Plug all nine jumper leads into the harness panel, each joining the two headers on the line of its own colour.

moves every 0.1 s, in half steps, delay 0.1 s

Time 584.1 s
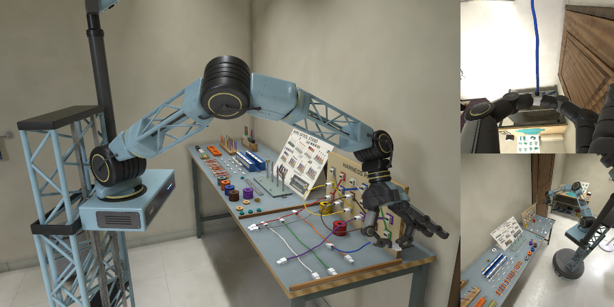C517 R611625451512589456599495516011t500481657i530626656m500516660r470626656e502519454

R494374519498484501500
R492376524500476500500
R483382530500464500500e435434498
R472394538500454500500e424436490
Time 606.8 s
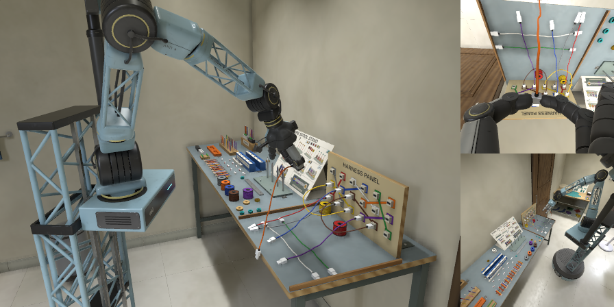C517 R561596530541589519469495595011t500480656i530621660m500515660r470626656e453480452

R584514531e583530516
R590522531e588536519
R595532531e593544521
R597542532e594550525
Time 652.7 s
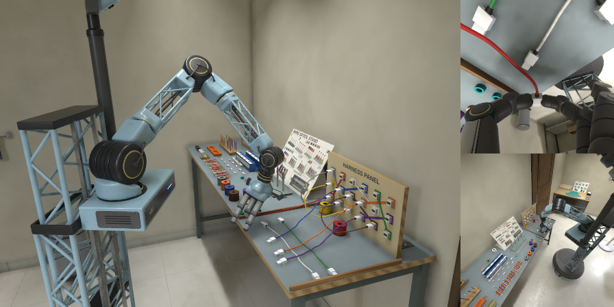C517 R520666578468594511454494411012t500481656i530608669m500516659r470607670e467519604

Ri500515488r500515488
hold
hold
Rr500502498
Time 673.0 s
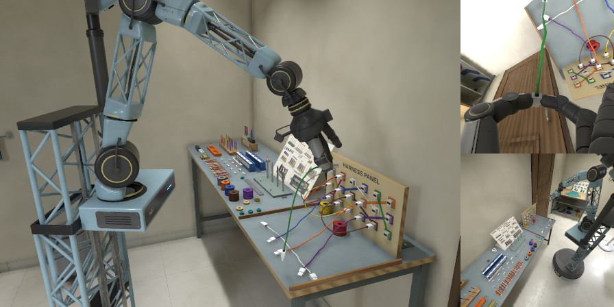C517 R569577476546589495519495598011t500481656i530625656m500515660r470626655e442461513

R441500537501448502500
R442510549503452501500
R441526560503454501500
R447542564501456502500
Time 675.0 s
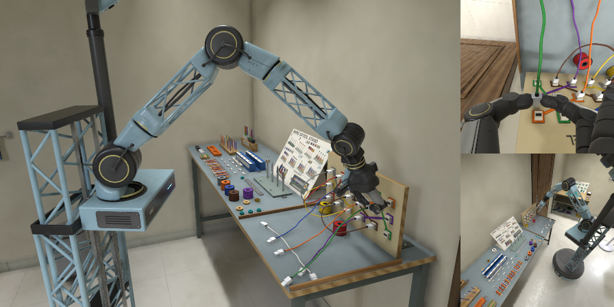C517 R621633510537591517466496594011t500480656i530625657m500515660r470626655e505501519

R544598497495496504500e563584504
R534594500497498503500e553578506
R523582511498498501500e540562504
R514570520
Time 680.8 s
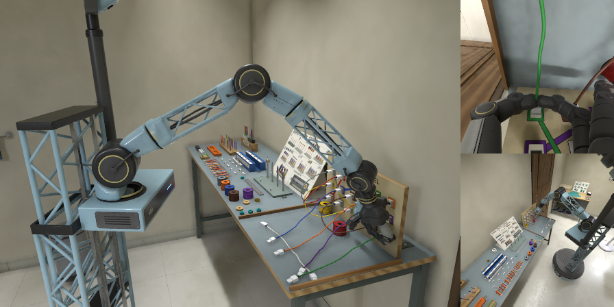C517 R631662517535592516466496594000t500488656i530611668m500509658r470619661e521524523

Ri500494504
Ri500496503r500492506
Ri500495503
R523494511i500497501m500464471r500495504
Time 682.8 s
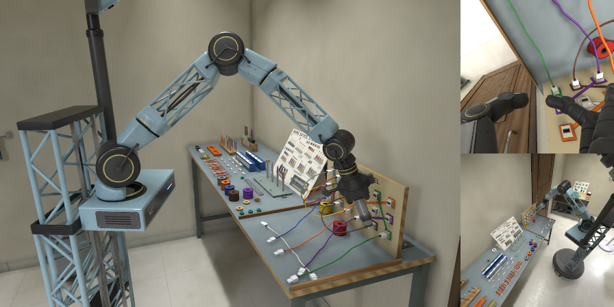C517 R610636504536593494529495596029t500473658i530625657m500525660r470624658e500501543

R439504484498572501500
R436504483499572503500
R435506481501576502500
R430512479500580500500e485568614
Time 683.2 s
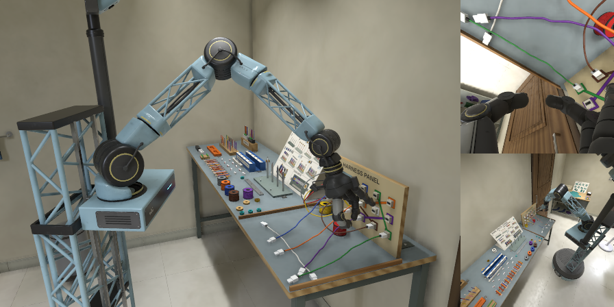C517 R596637500528593478573494568029t500473658i530625657m500525660r470624658e495507565

R426528478500584500500e492588612
R425546481500588500500e502602597
R425558477500588500500e510606579
R425564477500586500500
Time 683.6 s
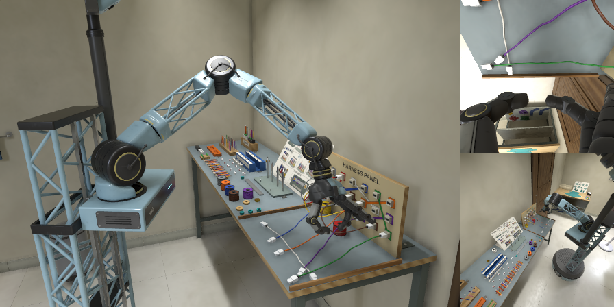C517 R580645495511594467599493512029t500473658i530625657m500525660r470624658e495525584

R426568478500584500500
R426570478500582500500e525594527
R432568478500576500500e525584516
R442562483500564500500e524568506
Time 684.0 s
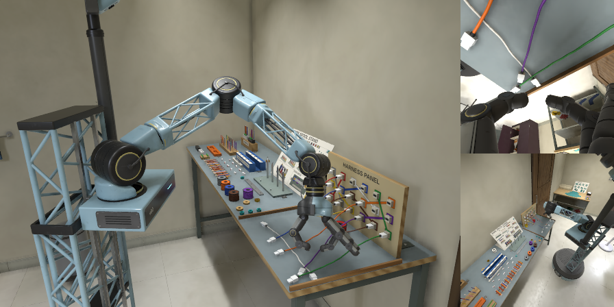C517 R565659491491594466588492454029t500473658i530625657m500525660r470624658e500544590

R459546487500546500500e519548499
R476530492500528500500
R488514496500512500500
hold
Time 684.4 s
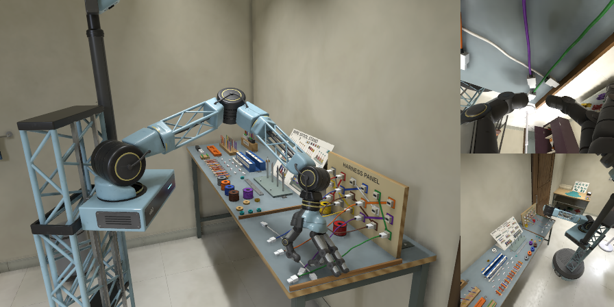C517 R559666489483594469575492434029t500473658i530625657m500525660r470624658e503551590

hold
R501500502r500501499
R498508507496498495500t500503500m500497501
R497518514492498490500t500502499i500499501m500496499r500500499
R495528515492498490500t500510495i500495504m500484492r500498501
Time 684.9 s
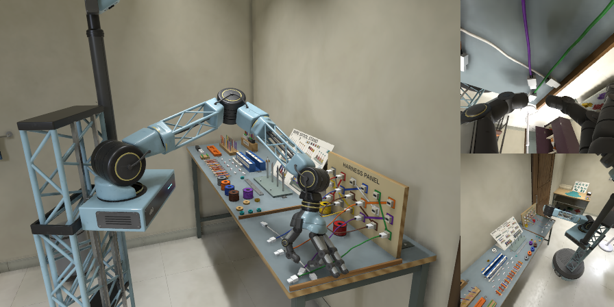C517 R558668490486593467575489435027t500474658i530625657m500524660r470623659e501552593

R495534510493498494500t500502500i500499500m500499500r500502498
R497532503497498497500t500504498i500499501m500494498r500503497
R497522503t500498502i500503497m500506504r500503497
R490512512500500500500r500503497e492508512
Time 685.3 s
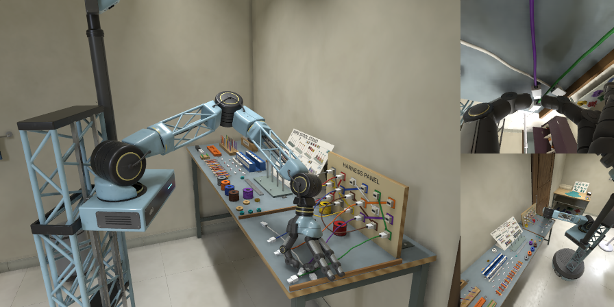C517 R558673492490593464575483436016t500478657i530623658m500517658r470619662e500555595

R480504520500504500500m500505503r500506494e484506519
R471502532500506500500m500504503e477502524
R469504533501506502500e475500524
R468504535501508504500m500501502e475502524
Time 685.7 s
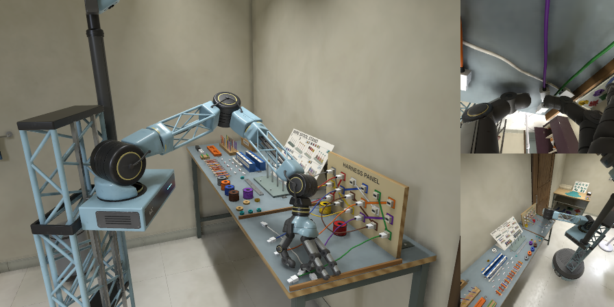C517 R554674497489593464573483434022t500477658i530624657m500522659r470618662e495556600

R471504536501510504500e478504521
R476502532501508504500m500500501e480506520
R480500527502508506500m500499499e488506513
R491504516501506508500e501508502
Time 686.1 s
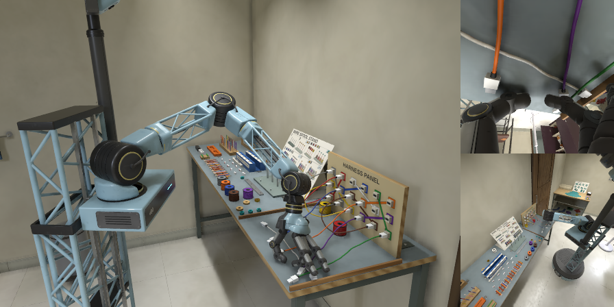C517 R548675504485593465570485430023t500476658i530624657m500523661r470619662e491557604

R499508503502504512500m500499499e515512490
R505512496503502514500
R507512495502500512500
hold
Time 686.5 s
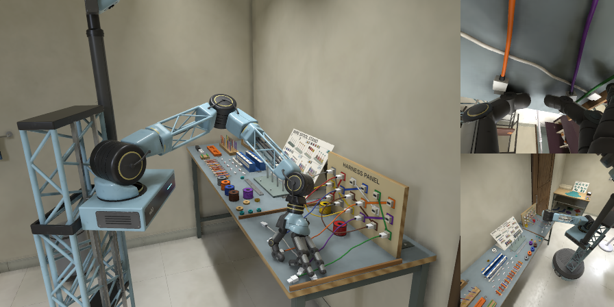C517 R547676505476591467569492428022t500477657i530624657m500522660r470619662e494559602

R503508497501500502500
R502508499t500499502
hold
hold
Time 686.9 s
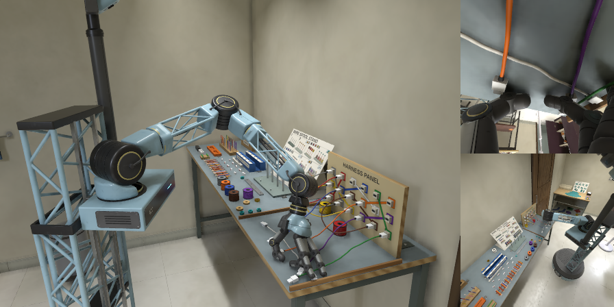C517 R547676505474591468569494428022t500477656i530624657m500522660r470619662e495559601

Rt500500502m500498500
R502506499t500499502m500499500
Rt500504499i500499502m500491496r500504496
R502504499t500512495i500496503m500480489r500501499
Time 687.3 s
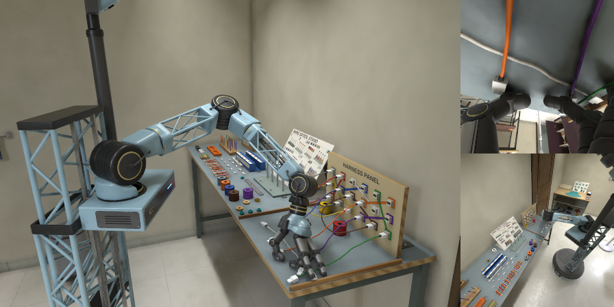C517 R547676505474591468569494428021t500477657i530624657m500521660r470619662e495559601

R504502499t500519490i500493506m500471481r500498502
R502494499t500516493i500493506m500479488r500495504
R500480500t500494505i500500501m500514509r500509492
R499462498i500502498r500509492
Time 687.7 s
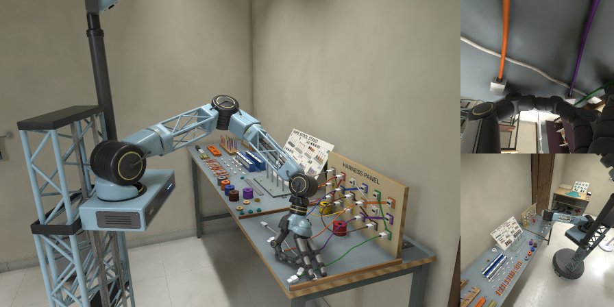C517 R548676505475591467569493428000t500486653i530620661m500505652r470615665e494558602

R504436494502500499500t500492504i500505496r500507494e493460494
R514424486505498496500t500496502r500504497e497448486
R536450465514496491500e525444457
R552488444519494487500e552452427
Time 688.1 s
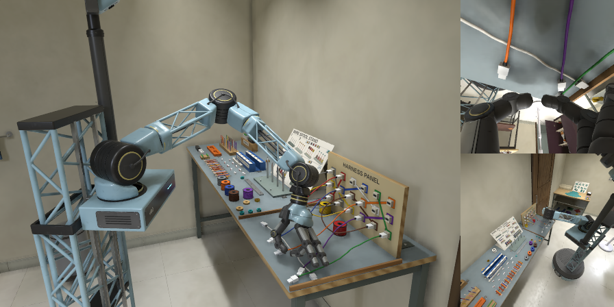C517 R550663503478593470570493429015t500479658i530625656m500518660r470625657e495548598

R551508447517496487500e554468427
R534508466512496491500r500502498e534478449
R514504486506498493500e516488475
hold
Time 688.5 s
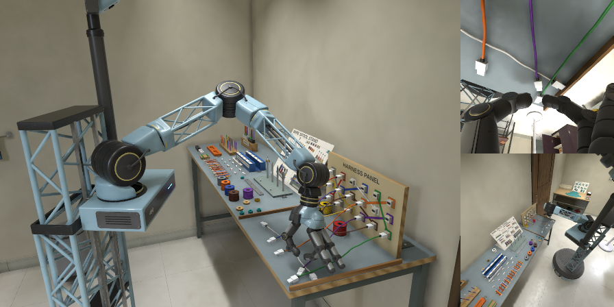C517 R559664494485597479572496430016t500479658i530625657m500518660r470623659e503543586

hold
hold
R499514498
R499530496
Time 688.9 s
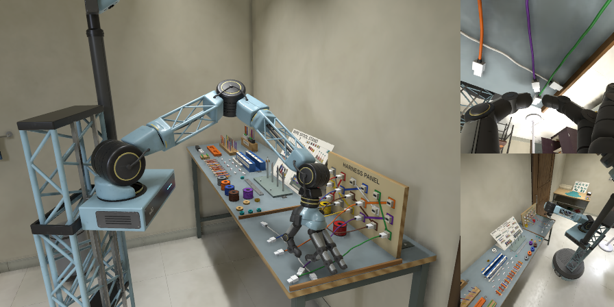C517 R559664494486597480572495430016t500479658i530625657m500518660r470623659e503543586

R497544497
R497548497500498500500e512528498
R497540497e512530498
R497528497
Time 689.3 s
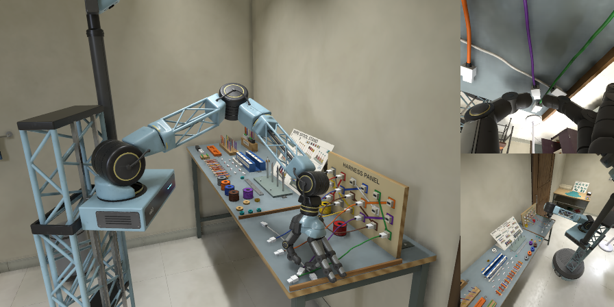C517 R558673493486597479572496431016t500479658i530625657m500518660r470623659e506549585

R499516498
hold
Rt500497504
Rt500496505
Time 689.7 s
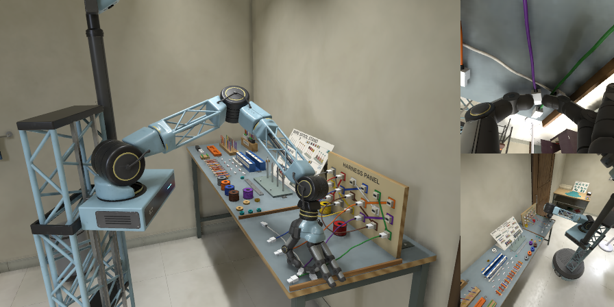C517 R558674493486597480572496431013t500482654i530625657m500518660r470623659e506549585

Rt500495506
Rt500494507
Rt500496505m500498500r500502498
R500512500t500500504m500495500
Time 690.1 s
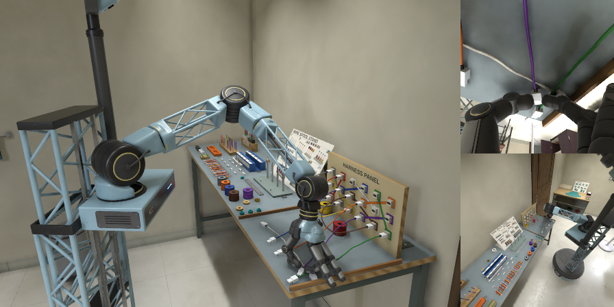C517 R558674493487597480572496431013t500482654i530625657m500518660r470623659e506549585

Rt500501503
Rm500499500
Rm500500499
Rt500499504
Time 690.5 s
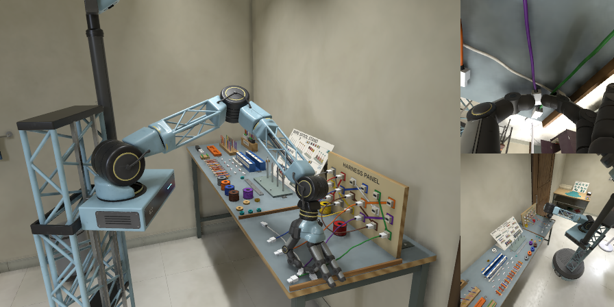C517 R558675493487597480572496431008t500485654i530625657m500517661r470622659e506549585

Rt500499504
R500498500498502501500t500500504
R496486506498504501500
R479482523500514500500t500501503
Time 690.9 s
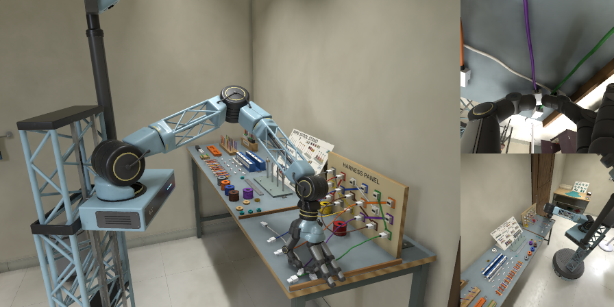C517 R558674493486597480572496430008t500486656i530625657m500517660r470622659e506548586

R463484539500522500500t500503501
R456494548500528500500t500504501e466500540
R458504548500526500500t500504500
R469516533500518500500t500504500
